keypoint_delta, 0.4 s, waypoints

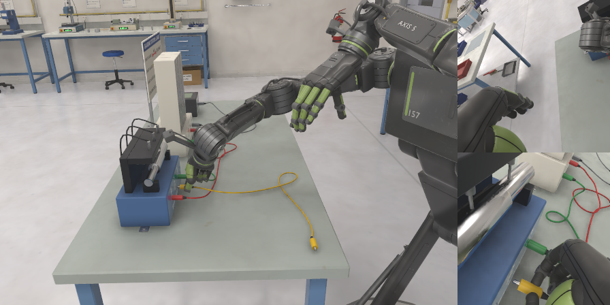R -137 530 913, -33 94 -10, -3 10 100, 1, tips 18 34 106, 19 56 108, 6 45 63, -10 42 56, -22 41 51. L 181 258 725, 0 100 0, 91 0 41, 96, tips 15 12 123, 21 -106 124, 4 -106 125, -13 -107 122, -28 -104 102. Base. Camera 1446, -1 41 91, 100 3 0

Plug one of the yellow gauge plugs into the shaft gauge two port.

R492499500499501504499500495t501513494i503487492m500500501r500500500l500500500 L500500500 B500500500
